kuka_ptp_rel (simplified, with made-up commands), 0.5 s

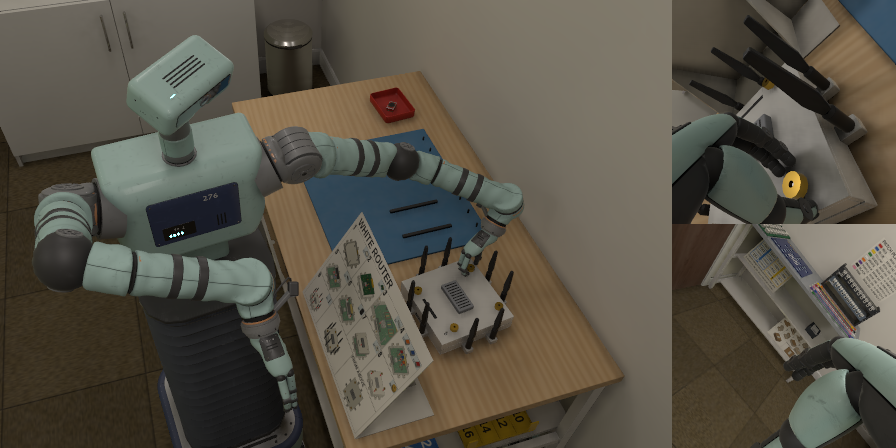R joints 124 33 -101 99 -120 77 -105, 477 41 349, 0 0 -100, 100 0 0, 81, tips 13 -10 103, 18 89 104, 3 90 105. L joints -8 65 15 46 142 -114 -90, 207 656 63, 10 2 -99, -30 96 -1, 33, tips 14 -16 105, 18 -62 105, 4 -62 105. Torso joints 322. Base. Camera 1029 -122 1405, -61 28 -74, 40 92 2

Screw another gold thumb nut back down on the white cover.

R: PTP_REL {A1 0.09, A2 0.09, A3 0.03, A4 0.10, A5 0.03, A6 0.04, A7 -0.01}
L: PTP_REL {A1 -5.83, A2 2.32, A3 1.69, A4 8.67, A5 2.74, A6 4.68, A7 5.50}
L: GRIP(33.3)
